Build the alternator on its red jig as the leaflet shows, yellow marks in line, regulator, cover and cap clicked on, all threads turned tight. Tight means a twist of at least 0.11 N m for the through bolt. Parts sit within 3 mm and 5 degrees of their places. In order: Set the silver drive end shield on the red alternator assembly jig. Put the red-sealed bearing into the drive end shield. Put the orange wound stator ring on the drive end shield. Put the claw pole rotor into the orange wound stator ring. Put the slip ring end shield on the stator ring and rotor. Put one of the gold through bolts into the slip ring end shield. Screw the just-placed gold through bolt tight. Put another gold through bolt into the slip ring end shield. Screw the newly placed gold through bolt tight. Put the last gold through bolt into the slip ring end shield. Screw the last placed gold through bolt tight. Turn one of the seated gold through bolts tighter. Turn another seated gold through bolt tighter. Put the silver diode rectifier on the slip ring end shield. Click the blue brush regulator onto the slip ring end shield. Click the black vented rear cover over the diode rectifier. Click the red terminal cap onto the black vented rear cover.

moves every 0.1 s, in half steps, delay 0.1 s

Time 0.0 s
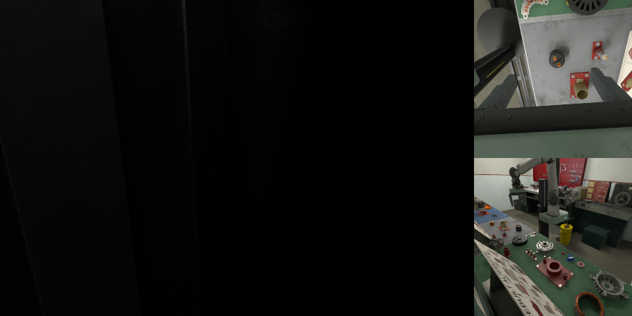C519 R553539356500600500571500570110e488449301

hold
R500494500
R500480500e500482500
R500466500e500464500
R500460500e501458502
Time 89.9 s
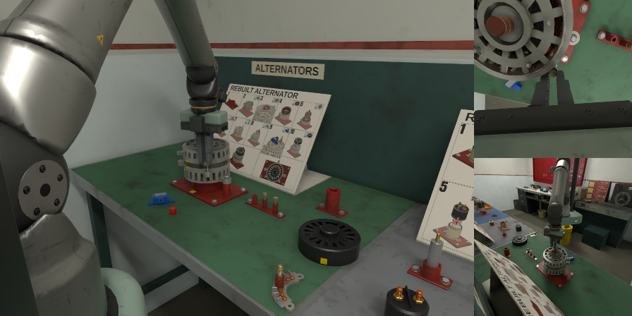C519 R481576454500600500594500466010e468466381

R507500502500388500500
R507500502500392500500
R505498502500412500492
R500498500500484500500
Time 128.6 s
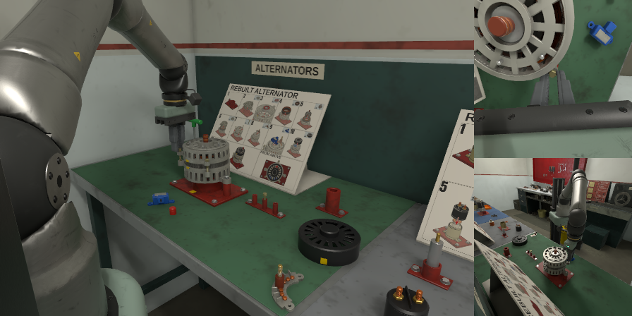C519 R459576479500600500440500420012e444484396

R500500494500400500500
R500500494502390499500
R500500494500392500500
R500500494500410500493
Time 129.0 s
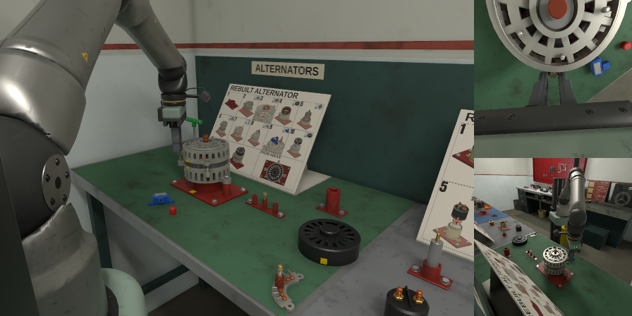C519 R459577478500600500512500401015e448482395

R500500500500484500500
R500500504500562500500
R500500506500602500500
R500500506500612500497
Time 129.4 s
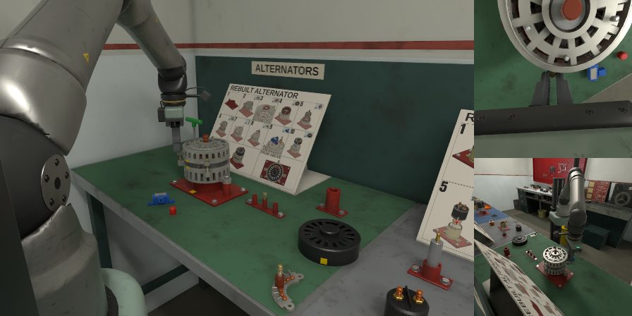C519 R458577478500600500505500400009e449482395

R503500507500610500500
R502498506500590500503
R501498502500514500500
R499500496500436500503
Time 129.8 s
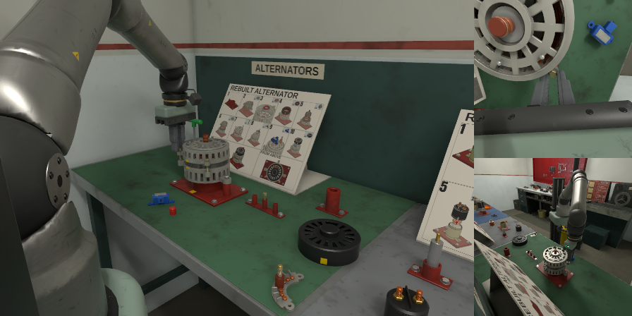C519 R459576479499600500440500420012e444484396

R500502494500398500500
R497500493502388499500
R500500494500392500500
R502500493500412500493e531492497
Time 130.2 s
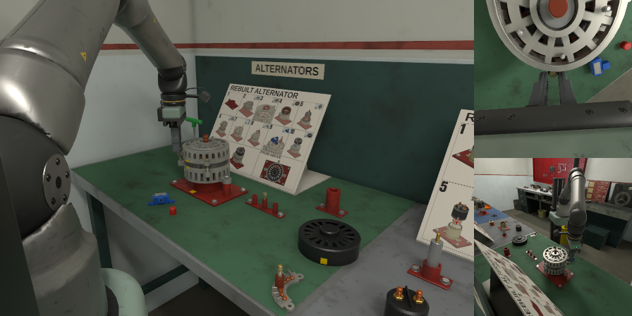C519 R458576478500600500512500401015e448482395

R500500500500486500500
R499498503500562500500
R500498506500600500500
R500498506500610500497
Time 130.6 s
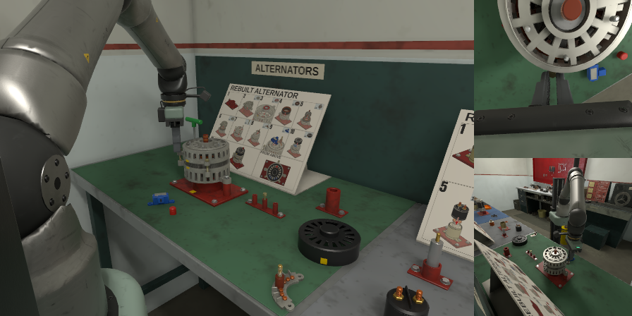C519 R458577478500600500494500400009e448482395

R500498506500600500500
R502498506500580500500
R501498504500546500500
hold
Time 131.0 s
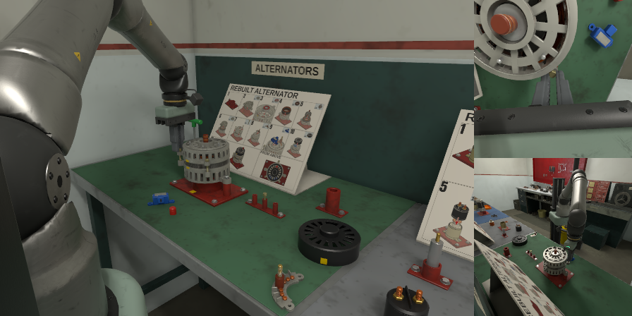C519 R459577479500600500441499419009e444484396

hold
R499498498502466499503
R499498496502430499506
R498500494499406498500
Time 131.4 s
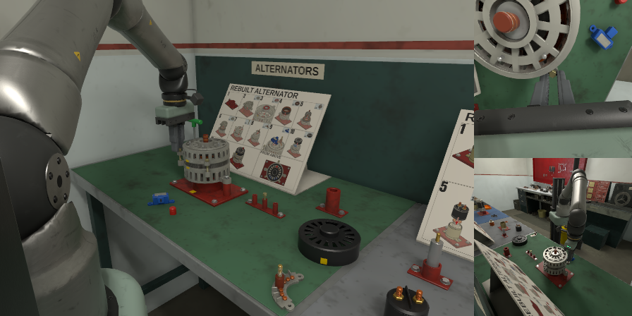C519 R459576479500600500454500411015e444483396

R500502494497392499500
R500502494498392501500
R502500493501412502493
R499500498500486500500
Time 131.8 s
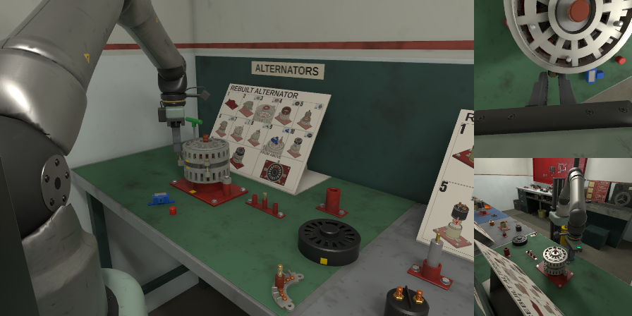C519 R458577477500600500530500405012e449482395

R500498504500562500500
R500498506500600500500
R500498506500612500497
R503498507500610500500
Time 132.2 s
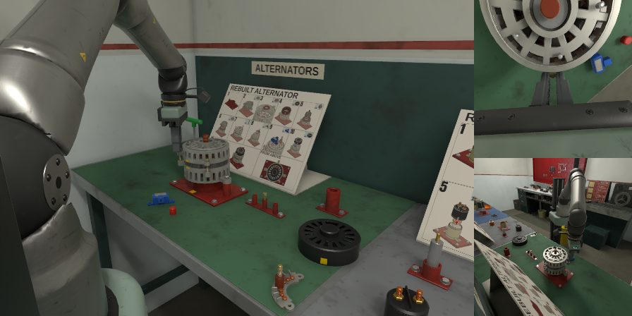C519 R459577478500600500483500401009e447482396

R502498506500590500503
R501498502502514499500
R499500496501436497503e519488495
R500500494499398498500
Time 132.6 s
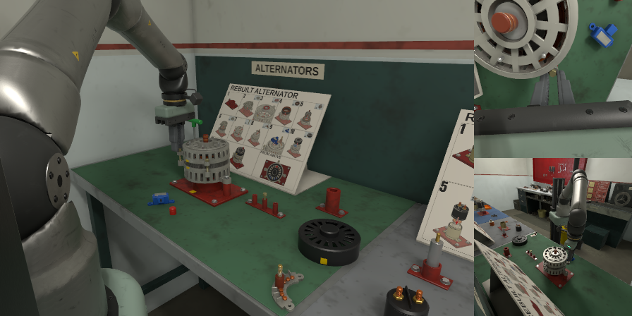C519 R459576479500600500451500413015e443484396

R500500494498388501500
R499502492498392501500
R500500494500412500493
R500498500500484500500
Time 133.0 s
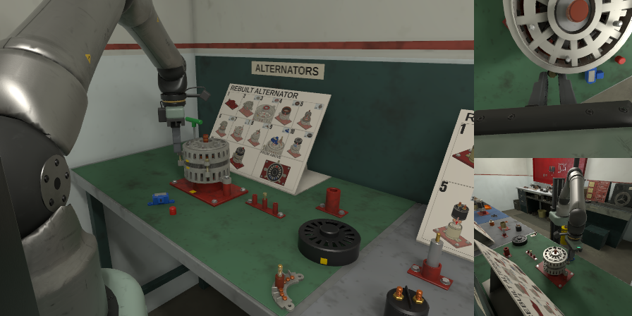C519 R459577477500600500530500405015e450481395

R500500504500562500500
R498502507500602500500
R500500506500612500500
R502500506500608500500
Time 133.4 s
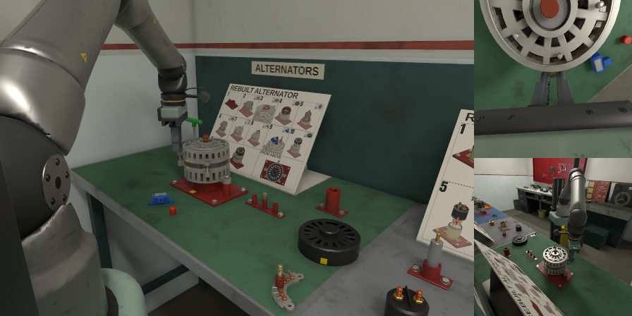C519 R459576478500600499483499402010e448482396

R502500506502588499500
R501500502502514499500
R499500496500436500504
R498500494500400500500
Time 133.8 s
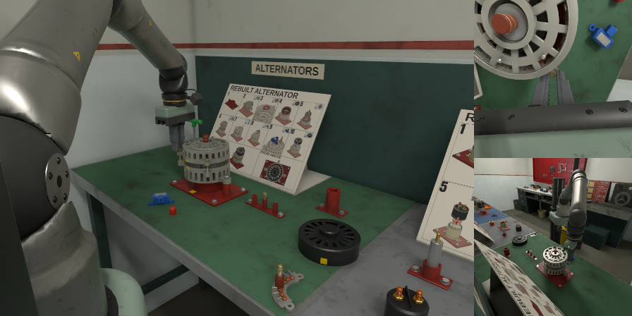C519 R459576479500600500460500408013e445483396

R500500494500390500500
R500500494500390500500
R502500493500410500493
R499498498500486500500
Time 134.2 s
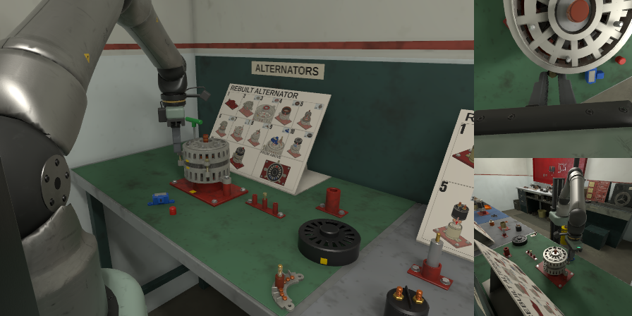C519 R458577477500600500530500405013e449481395

R500498504500564500500
R500498506500602500500
R500498506500612500500
R503498507500608500500
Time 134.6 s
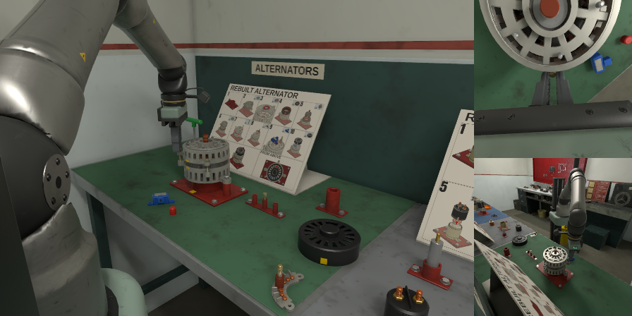C519 R458577478500600500472500404009e446483396

R504498505500588500503
R501498502500514500500
R499500496499438498503
R500502494502400499500
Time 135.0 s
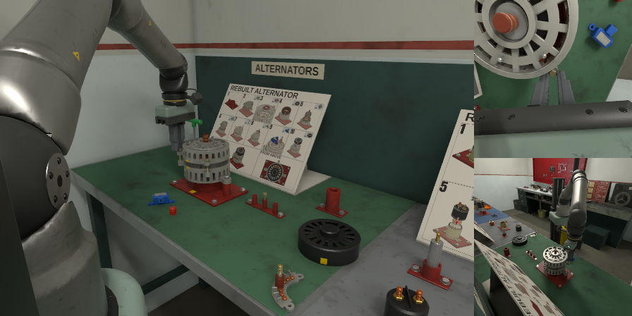C519 R459576479500600500451500413015e444484396

R497500493500388500500e533484492
R499500492500392500500
R502500495500410500493
R500500500500484500500
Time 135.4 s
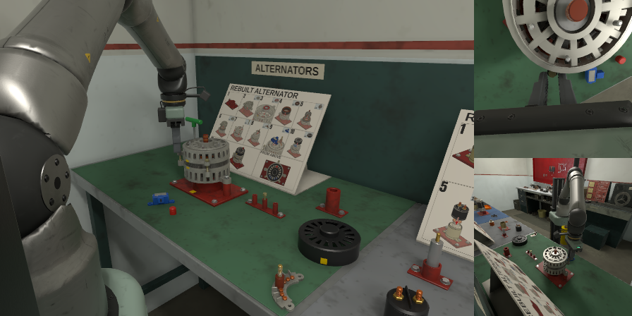C519 R459577477500600500530500405015e450481395

R499500503500564500500
R498500507500602500500
R500500506500612500497
R503500507500608500500
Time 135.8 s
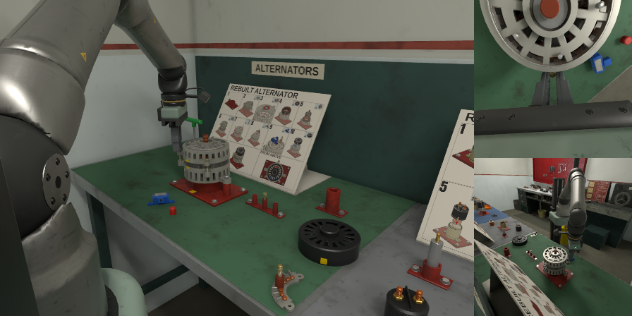C519 R459577478500600500483500401009e448482396

R502498506500590500503
R501498502500516500500
R497498499502436499506
R500500494500398500500
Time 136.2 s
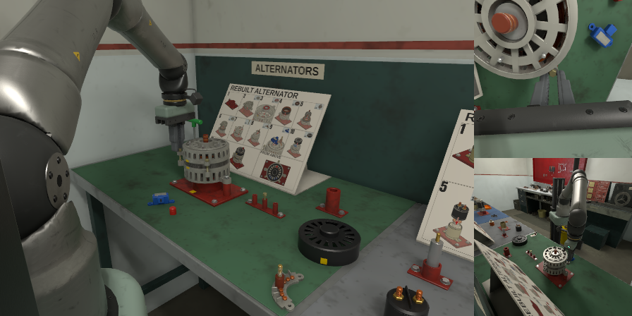C519 R459576479500600500451500413015e444484396

R499500492500388500500
R500502494500392500500
R500500494500410500493
R500500500500484500500
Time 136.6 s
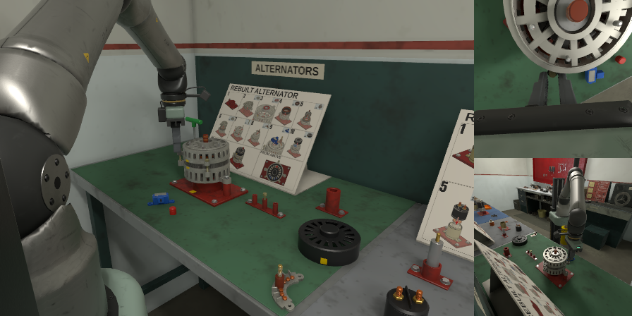C519 R458577477500600500530500405015e449481395

R500500504500564500500
R500500506500602500500
R501500508500612500500
R503500507500610500497
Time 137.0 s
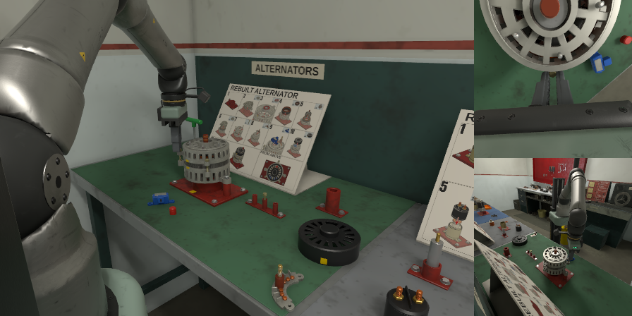C519 R458576478500600500483500401009e447482396

R502500506502588499500
R501500502502514499503
R499500496500438500506
R500500494500398500500e530488495
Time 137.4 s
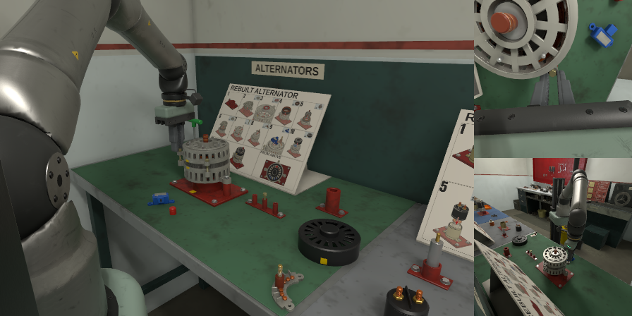C519 R459576479500600500451500413015e443484396

R500500494500388500500
R502500493500392500500
R500500494500410500493
R499498498500484500500
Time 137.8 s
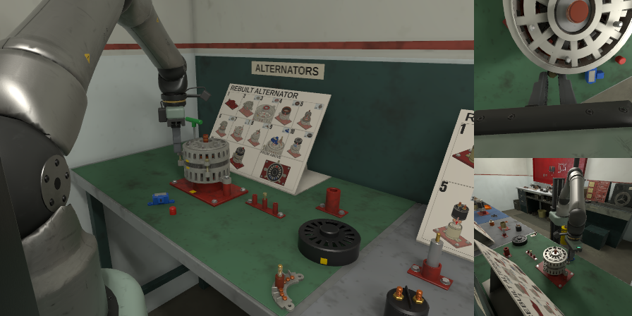C519 R459577477500600500536500407010e451481395

R499500503500564500500
R498500507500602500500
R500500506500612500497
R501500508500610500500
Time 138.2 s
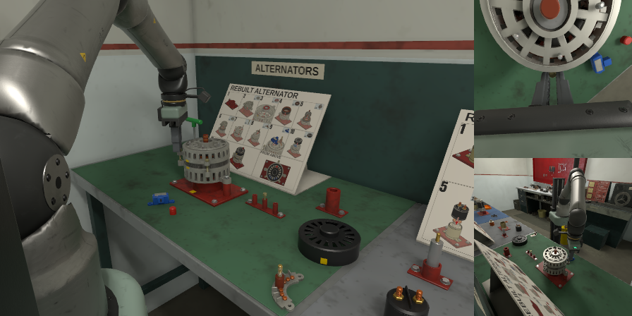C519 R459577478500600500483500401009e447482396

R502500506500590500503
R501498502502514499500
R497500499502436499504
R500500494500398500500
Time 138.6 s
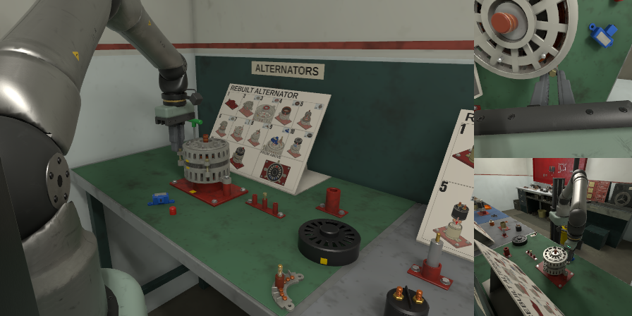C519 R459576479500600500451500413015e444484396

R499500492500390500500
R500500494500402500500
R500500496500420500500
R501500497500454500500
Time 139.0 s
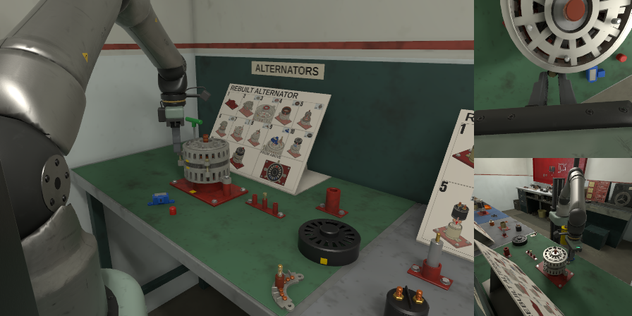C519 R458577477500600500526500403015e449481395

hold
hold
hold
R499500503500534500493e497502503
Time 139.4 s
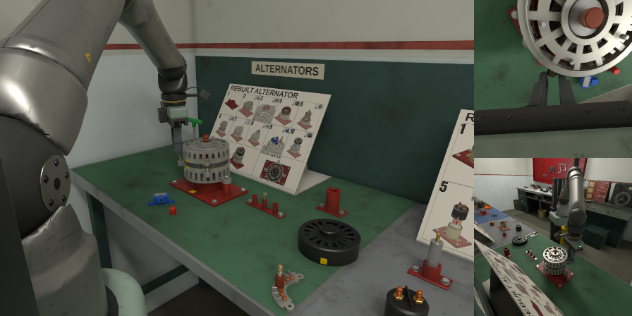C519 R459576477500600500538500408015e450481395

R500500504500570500500
R500500504500592500500
R500500506500606500500
R502500506500608500497
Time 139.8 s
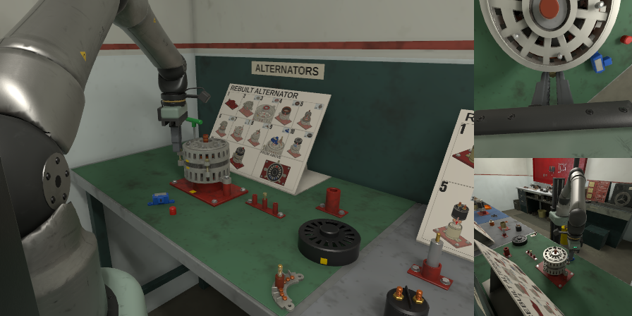C519 R459576478500600500483500401009e447482395

R502500506500590500500
R501500502500514500503
R497500497500436500506
R498500494500398500500
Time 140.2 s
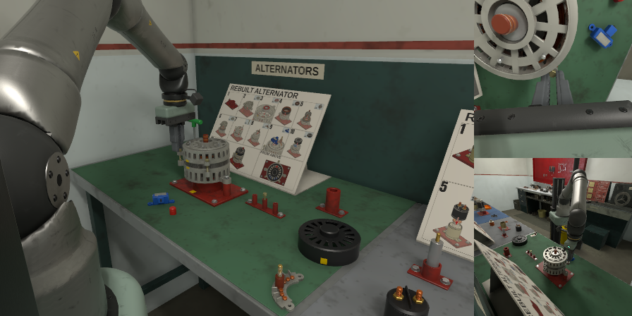C519 R459576479500600500451500413015e444484396

R500500494500388500500
R502500493500392500500
R502500493500412500493
R500498500500486500500
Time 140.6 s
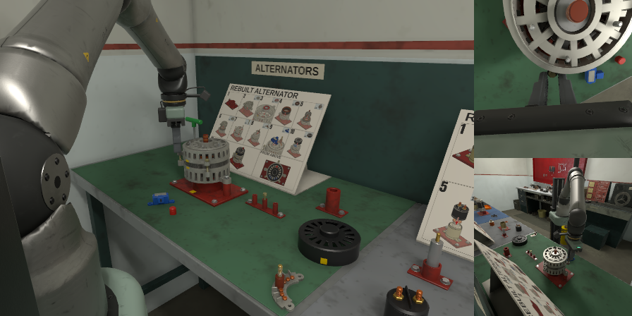C519 R459577477500600500530500405015e449481395

R500500504500562500500
R500500506500600500500
R501500508500612500497
R503500507500610500500
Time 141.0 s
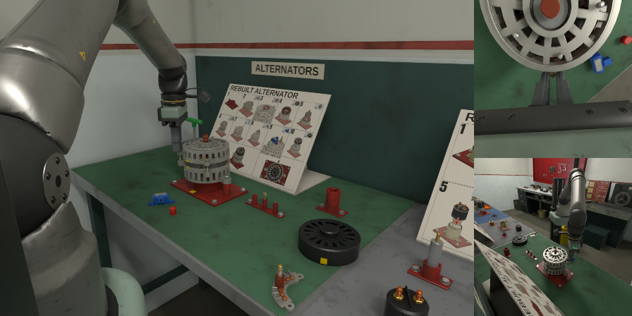C519 R458577478500600499472499404009e445483396

R502498506502590499503
R501498502501514497500
R499500496499436498503e520492497
R500502494500398500500
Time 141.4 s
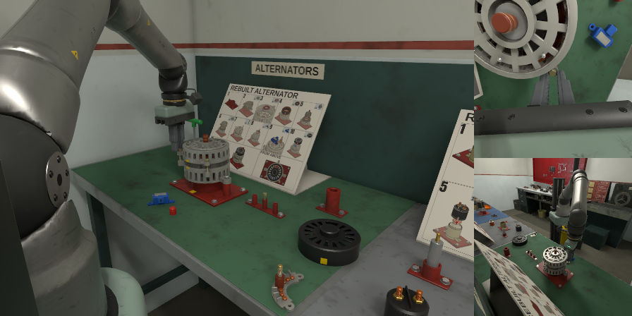C519 R459576479500600500451500413015e443484396

R500500494500388500500
R499500492500392500500
R500500494500412500493
R502498499500486500500
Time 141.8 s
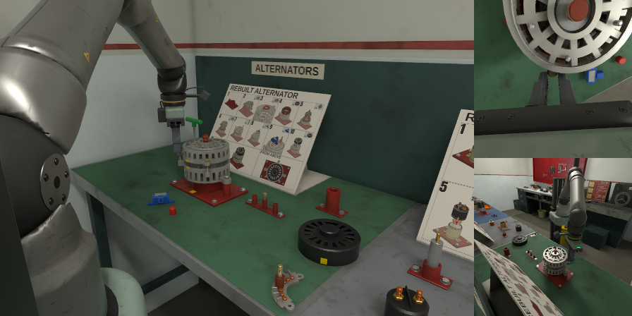C519 R459577477500600500530500405015e450481395

R499498503498562501500
R498500505500600500500
R500500506500612500497
R500498506500610500500
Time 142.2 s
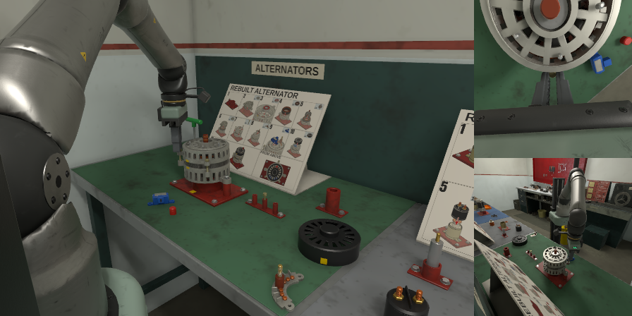C519 R459577478500600500472500404009e446483396

R502498506502590499503
R501498502502514499500
R497500497500436500503
R500502494500398500500
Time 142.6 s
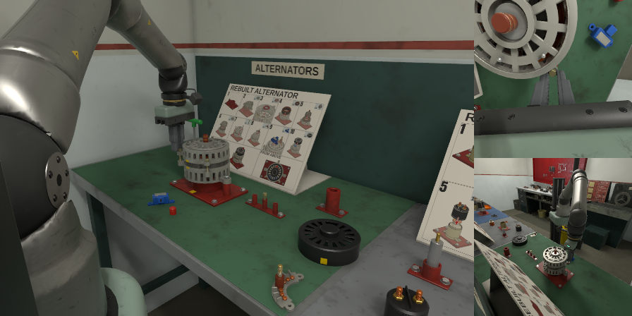C519 R459576479500600500451500413015e444484396

R499500492500388500500
R500500494500392500500
R502500495500412500493
R500500500500486500500
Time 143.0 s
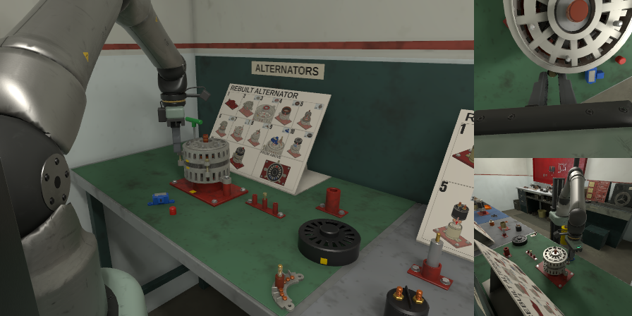C519 R458576477500600500530500405015e449481395

R499500503500562500500
R498500507500602500500
R500500506500612500497
R503500507500608500500
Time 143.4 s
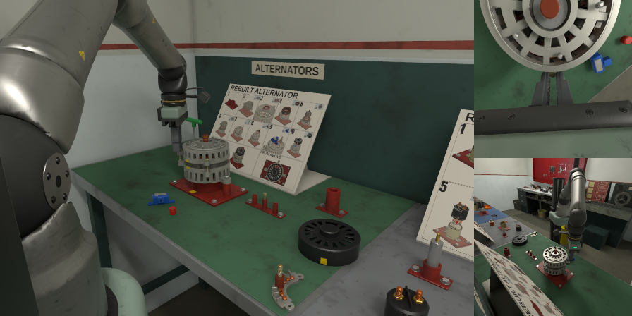C519 R459576478500600500472500404009e445483396

R502500506500590500503
R501500502500518500500
R499500498500444500508e520492497
R500500496500424500500
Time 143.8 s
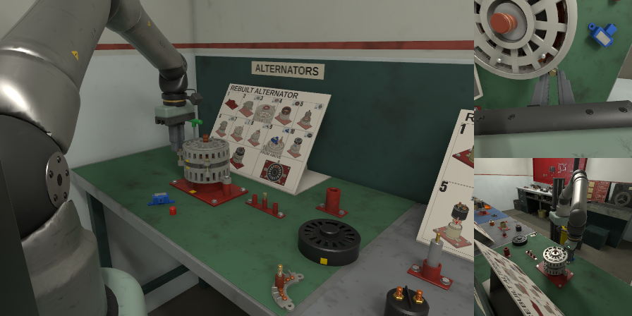C519 R459577479500600500450500414020e443484397

R499498496500434500500
R497500497500462500500
hold
hold
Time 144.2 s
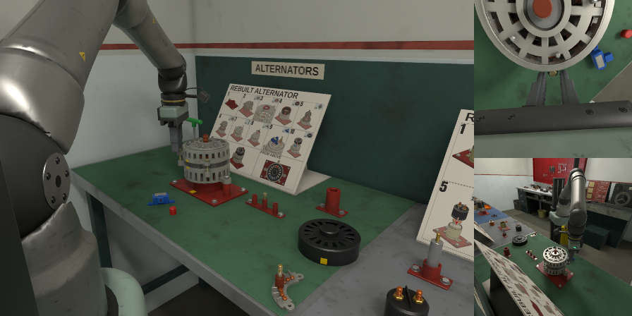C519 R458576478500600500487500401020e447482396

hold
R500476500
R504450499
R516438492502496499500
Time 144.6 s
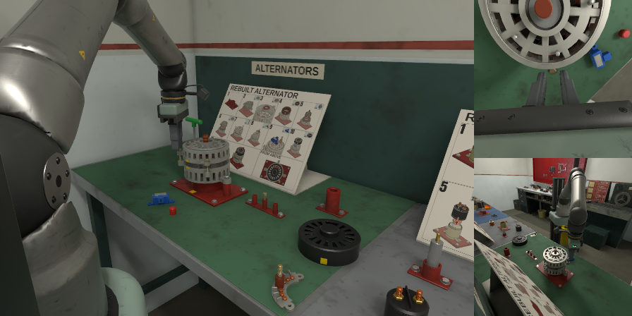C519 R458573478500600500487500401020e447481395

R530442484500494500530
R548454473500492500500
R563466463500490500500
R579478455500486500500
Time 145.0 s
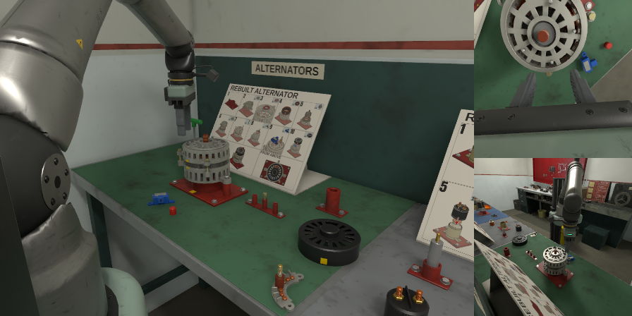C519 R467561473500600500492500400050e450474390

R590488449498484501500
R590502451498484501500
R585516453500484500500
R583536454500486500500
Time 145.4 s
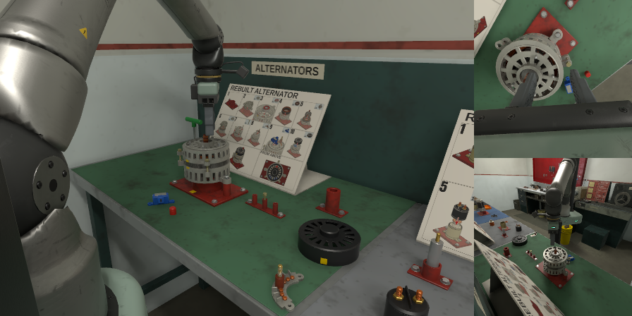C519 R486560463500600500504500400050e459467384

R583550454499486498500
R583558454499486498500
R583560454500486500500
R581558454500486500500
